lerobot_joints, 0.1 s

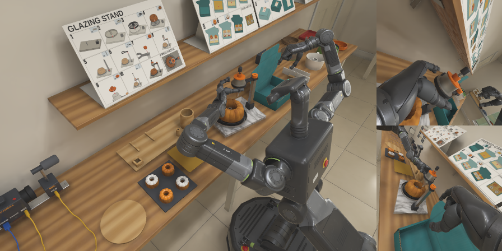R joints 129 92 -57 97 129 -94 -20, 362 -416 289, 24 24 -94, 65 68 34, 46, tips 14 5 124, 15 88 125, 7 44 74, -10 40 66, -21 39 60. L joints 131 25 -112 109 131 18 69, 503 -150 234, -28 -96 1, -96 28 0, 95, tips 15 8 124, 24 -102 126, 7 -102 125, -10 -40 66, -21 -39 59. Torso joints 116. Base. Camera -46 829 987, 48 -54 -69, -75 -67 0
{"right_j1.pos": 129.3, "right_j2.pos": 92.0, "right_j3.pos": -57.0, "right_j4.pos": 97.2, "right_j5.pos": 129.0, "right_j6.pos": -94.3, "right_j7.pos": -19.9, "right_grip.pos": 48, "right_thumb_x.pos": 14.4, "right_thumb_y.pos": 5.1, "right_thumb_z.pos": 124.2, "right_index_x.pos": 14.7, "right_index_y.pos": 88.4, "right_index_z.pos": 125.4, "right_middle_x.pos": 6.6, "right_middle_y.pos": 43.9, "right_middle_z.pos": 73.8, "right_ring_x.pos": -10.0, "right_ring_y.pos": 39.8, "right_ring_z.pos": 66.0, "right_little_x.pos": -21.4, "right_little_y.pos": 39.0, "right_little_z.pos": 59.5, "left_j1.pos": 131.2, "left_j2.pos": 25.5, "left_j3.pos": -111.9, "left_j4.pos": 108.6, "left_j5.pos": 130.7, "left_j6.pos": 18.0, "left_j7.pos": 69.4, "left_grip.pos": 99, "left_thumb_x.pos": 14.6, "left_thumb_y.pos": 8.4, "left_thumb_z.pos": 124.1, "left_index_x.pos": 23.6, "left_index_y.pos": -102.2, "left_index_z.pos": 125.5, "left_middle_x.pos": 6.6, "left_middle_y.pos": -101.9, "left_middle_z.pos": 125.4, "left_ring_x.pos": -9.7, "left_ring_y.pos": -40.2, "left_ring_z.pos": 65.8, "left_little_x.pos": -21.3, "left_little_y.pos": -39.2, "left_little_z.pos": 59.5, "t1.pos": 116.1, "forward.pos": 0.0, "left.pos": 0.0, "turn_left.pos": 0.0}

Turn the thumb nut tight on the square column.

{"right_j1.pos": 129.3, "right_j2.pos": 92.0, "right_j3.pos": -57.0, "right_j4.pos": 97.2, "right_j5.pos": 129.0, "right_j6.pos": -94.3, "right_j7.pos": -19.9, "right_grip.pos": 48, "right_thumb_x.pos": 14.4, "right_thumb_y.pos": 5.2, "right_thumb_z.pos": 124.2, "right_index_x.pos": 14.8, "right_index_y.pos": 89.2, "right_index_z.pos": 125.4, "right_middle_x.pos": 6.6, "right_middle_y.pos": 44.1, "right_middle_z.pos": 73.4, "right_ring_x.pos": -10.1, "right_ring_y.pos": 40.2, "right_ring_z.pos": 65.4, "right_little_x.pos": -21.1, "right_little_y.pos": 39.0, "right_little_z.pos": 59.5, "left_j1.pos": 132.8, "left_j2.pos": 21.6, "left_j3.pos": -113.7, "left_j4.pos": 107.9, "left_j5.pos": 134.3, "left_j6.pos": 21.1, "left_j7.pos": 67.9, "left_grip.pos": 99, "left_thumb_x.pos": 14.8, "left_thumb_y.pos": 8.0, "left_thumb_z.pos": 124.1, "left_index_x.pos": 24.1, "left_index_y.pos": -102.5, "left_index_z.pos": 124.9, "left_middle_x.pos": 6.6, "left_middle_y.pos": -101.7, "left_middle_z.pos": 125.3, "left_ring_x.pos": -9.7, "left_ring_y.pos": -40.3, "left_ring_z.pos": 65.5, "left_little_x.pos": -20.7, "left_little_y.pos": -38.9, "left_little_z.pos": 59.5, "t1.pos": 116.1, "forward.pos": 0.1, "left.pos": 0.0, "turn_left.pos": 0.0}
